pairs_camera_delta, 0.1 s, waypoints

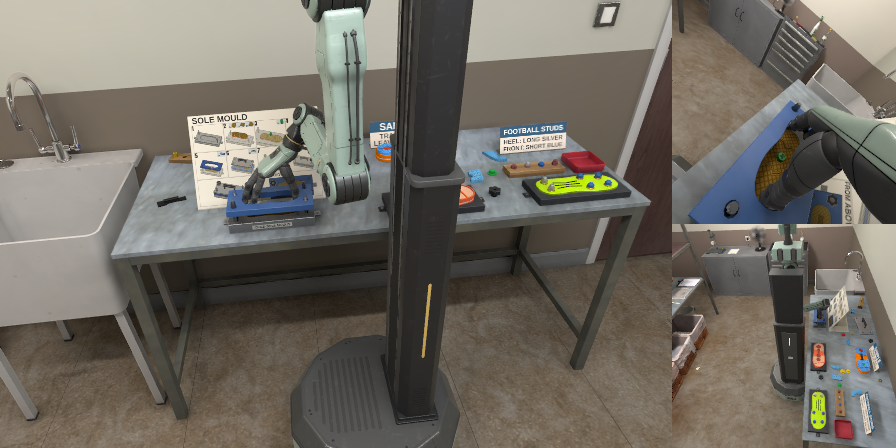R -178 -81 1455, 8 83 55, -97 19 -16, 115, tips 22 4 151, 30 139 143, 5 156 143, -16 141 141. Base. Camera 825, -4 -82 -57

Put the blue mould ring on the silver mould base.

position x=+1 y=+14 z=+7 rotation rx=+0.1 ry=-0.2 rz=+0.5 thumb thumb_x=+9 thumb_y=-39 thumb_z=-13 index index_x=+8 index_y=+7 index_z=-4 middle middle_x=+1 middle_y=+17 middle_z=-12 ring ring_x=-13 ring_y=+17 ring_z=-10 | base forward=+0 left=+0 turn_left=+0.0
